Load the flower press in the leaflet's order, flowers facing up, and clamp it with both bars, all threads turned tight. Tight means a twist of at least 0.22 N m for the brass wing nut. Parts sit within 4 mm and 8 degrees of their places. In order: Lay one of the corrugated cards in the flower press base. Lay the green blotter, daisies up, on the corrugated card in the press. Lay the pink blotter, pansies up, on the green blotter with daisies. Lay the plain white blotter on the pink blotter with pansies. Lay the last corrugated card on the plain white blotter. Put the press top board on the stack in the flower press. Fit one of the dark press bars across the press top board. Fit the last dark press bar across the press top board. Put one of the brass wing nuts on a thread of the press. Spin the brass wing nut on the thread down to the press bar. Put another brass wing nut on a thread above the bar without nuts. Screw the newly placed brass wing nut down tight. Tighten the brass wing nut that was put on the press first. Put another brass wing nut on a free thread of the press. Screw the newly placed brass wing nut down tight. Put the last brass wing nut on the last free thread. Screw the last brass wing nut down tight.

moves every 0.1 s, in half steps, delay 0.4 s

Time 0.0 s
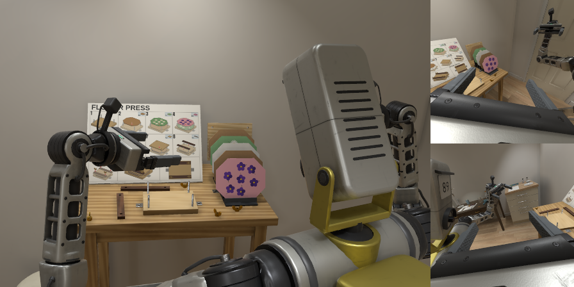C517 R564557478405513471472506596110e635619495 L471569456563519575573520434110e442624387

hold
R500496500 L500496500
R500488500e500488500 L500488500e500488500
R500474500e500476500 L500476500e500474500
R500462500e500464500 L500462500e500464500
R500454500e499454502 L500454500e499454502
R500448500e500448503 L500448500e497448503
R500452500e502452501 L500452500e499454502
R500458500e500458500 L500458500e500458500
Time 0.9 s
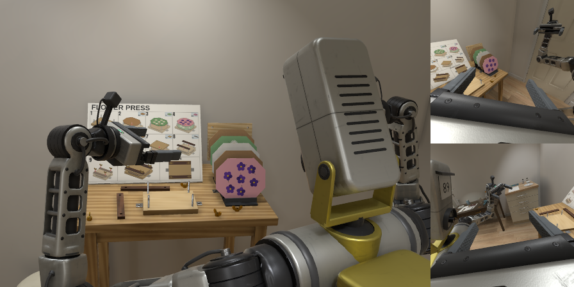C517 R564552478405513471472506596110e635614496 L471563456563519575572520434110e442619388

R500460500e500460500 L500460500e500460500
R500462500e500462500 L500462500e500462500
R500464500e500464500 L500464500e501464498
R500462500e500462500 L500462500e501462498
R500460500e500460500 L500458500e500458500
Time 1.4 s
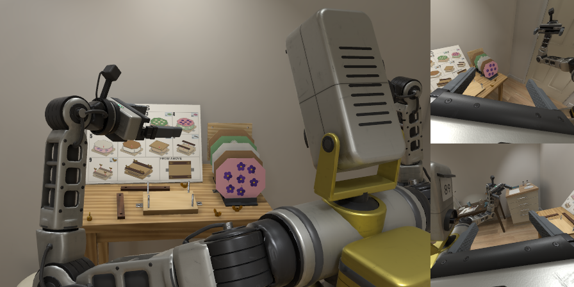C517 R564539478405513471472506596110e635602496 L471551456563519575572520434110e442607388

R500458500e500458500 L500458500e500458500
R500458500e500458500 L500458500e500458500
R500458500e500458500 L500458500e500458500
R500460500e500460500 L500460500e500460500
R500462500e500462500 L500462500e501462498
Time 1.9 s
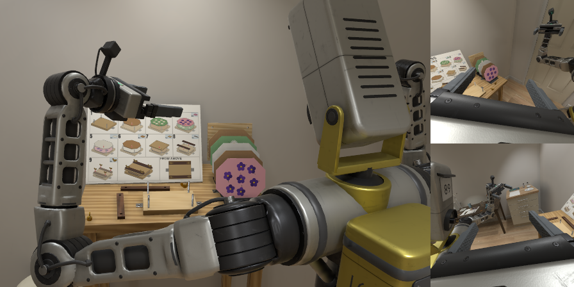C517 R564529478405513471472506596110e635591496 L471540456563519575572520434110e442596388

R500464500e501464498 L500464500e501462498
R500468500e501468496 L500468500e503468497
R500478500e500480497 L500480500e503478497
L500492500
hold
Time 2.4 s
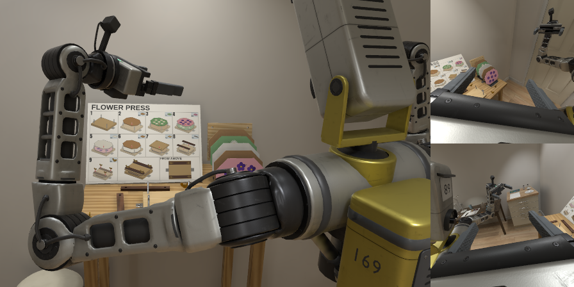C517 R564518478405513471472506596110e635581496 L471530456563519575572520434110e442586388

hold
hold
hold
hold
B502500505
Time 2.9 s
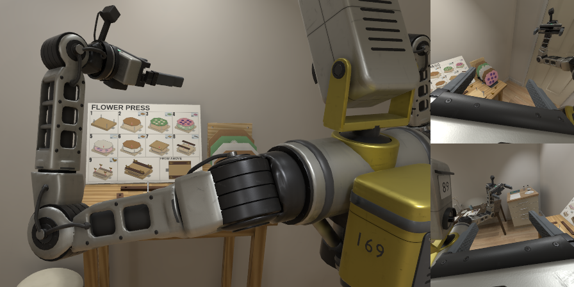C517 R564515478405513471472506596110e635578496 L471527456563519575572520434110e442583387

B506500513
B510500522
B514500531
R497500500 L498500499 B518501539
B521501547
B524501554
B527501560
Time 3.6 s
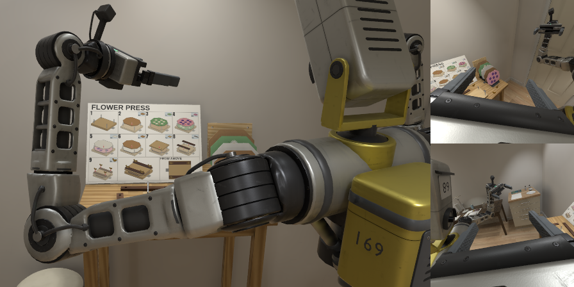C517 R559515480406513467467506594110e627578503 L467527454560519578575520437110e441583383

B530502566
B532502571
L497500497 B534503576
B536503579
R498500499 B537503582
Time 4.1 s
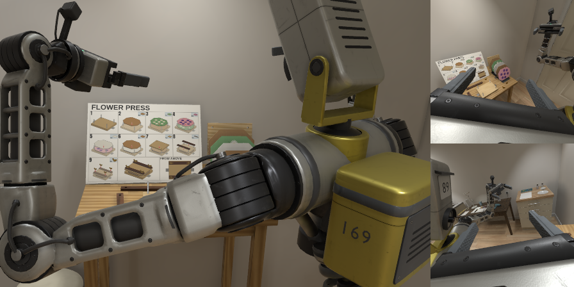C517 R534515487415513449450506586110e595578524 L449527444543519588586520453110e437583369

B537503583
B537503584
B537503583
B537502582
B536502580
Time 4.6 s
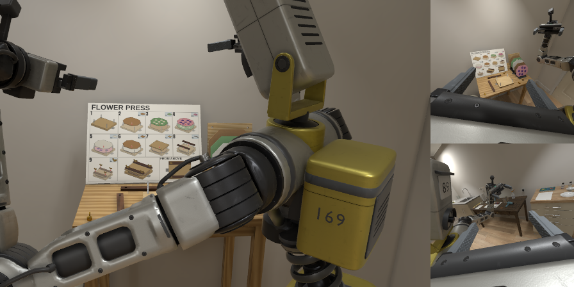C517 R495515489433513427427506568110e542578541 L427527423516519597596520480110e437583347

B535502577
B533503572
L500500500 B530502567
B527502562
B525501556
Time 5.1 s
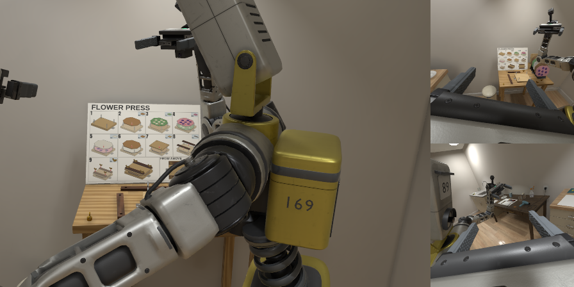C517 R457515479458513410410506543110e486578543 L411527395486519597598520510110e444583326

B522501548
B518501540
B514500532
R503498503 L502500501 B511500524
L500500503 B507500516
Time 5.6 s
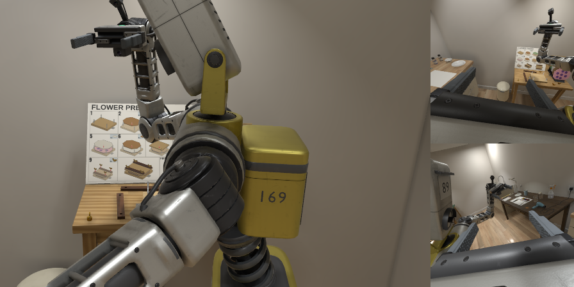C517 R430515463480513403402506521110e446578533 L405527371464519591593520532110e452583312

R500500503 L499500504
B496500504
B488500506
B478500512
B469499517
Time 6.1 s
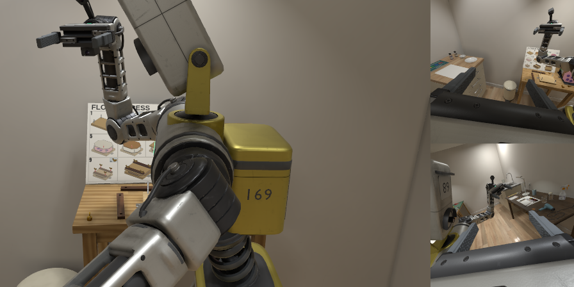C517 R421515455489513401401506512110e432578528 L404527361456519588589519541110e456583308

B460499521
L503498500 B453499525
B446499529
B440498533
B435498535
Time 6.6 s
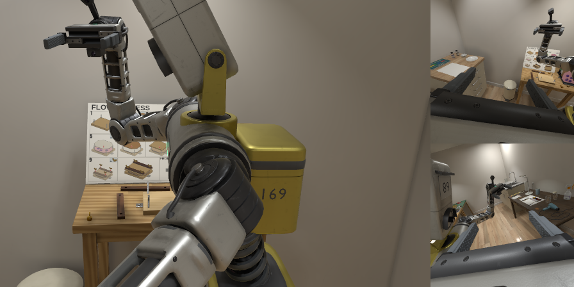C517 R430515454493513401400506508110e440578526 L417527359452519586588520544110e474583308

B432498536
R501500498 B430498537
B430497538
L500500500 B431497538
L500500500 B432497537
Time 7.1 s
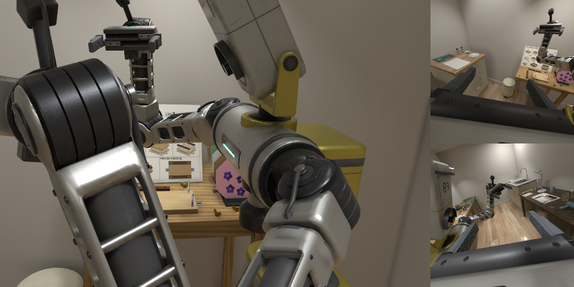C517 R457515451505513401400506496110e460578524 L456527356443519580582520554110e520583312

B435498535
B440498532
B446499529
B453499525
R497500500 B461499521
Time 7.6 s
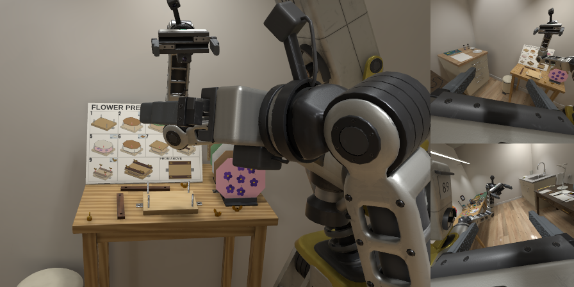C517 R490515452518513403402506482110e482578525 L502527357432519571573520565110e571583323

B469499517
L494502500 B478500513
B487500507
hold
R497502500 L497500500
